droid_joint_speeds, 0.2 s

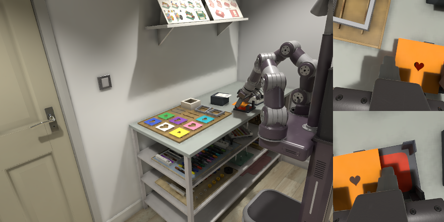R joints 11 -4 43 107 49 9 -61, 457 -237 855, 47 4 -88, 7 -100 -1, 0. L joints -48 19 30 82 -38 37 81, 446 -119 873, 47 3 -88, 6 -100 0, 0. Torso joints 574. Base. Camera -347 1185 1445, 72 -58 -37, -65 -75 -8

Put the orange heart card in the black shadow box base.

[0.00, 0.00, 0.00, 0.00, 0.00, 0.00, 0.00, 1.00, 0.00, 0.02, -0.01, -0.02, 0.01, 0.01, -0.02, 1.00, 0.000, 0.000, 0.000, 0.00]
